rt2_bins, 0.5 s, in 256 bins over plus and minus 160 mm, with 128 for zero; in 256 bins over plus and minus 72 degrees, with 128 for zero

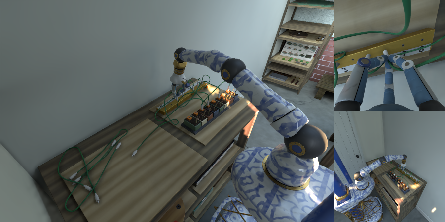R 711 -103 928, 10 6 -99, 70 70 11, 1, tips 0 -12 146, 6 3 149, -6 3 150. Base. Camera 99 584 1537, 55 -55 -63, -72 -69 -3

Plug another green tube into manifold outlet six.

0 126 126 127 123 132 128 245 128 132 126 124 126 124 132 126 124 128 128 128
